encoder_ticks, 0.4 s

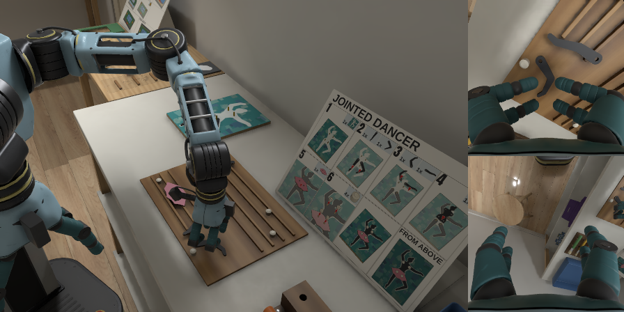R joints 122 10 -112 52 -56 98 128, 562 -92 300, 0 0 -100, 0 100 0, 112, tips 19 -66 131, 19 66 131, -19 66 131, -19 -66 131. L joints 95 42 -112 81 -83 72 146, 544 249 32, 0 0 -100, -33 94 0, 20, tips 19 19 108, 19 -17 108, -19 -18 108, -19 18 108. Torso joints 643. Base. Camera 918 -184 711, -47 63 -62, 80 61 2
3434,2164,772,2643,1410,3158,3507,112,19,-66,131,19,66,131,-19,66,131,-19,-66,131,3135,2526,772,2968,1103,2872,3713,20,19,19,108,19,-17,108,-19,-18,108,-19,18,108,643,0,0,2048

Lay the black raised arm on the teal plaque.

3434,2164,772,2643,1410,3158,3507,112,19,-66,131,19,66,131,-19,66,131,-19,-66,131,3103,2513,767,2944,1094,2844,3677,18,19,18,109,19,-18,108,-19,-18,109,-19,18,109,643,0,0,2048
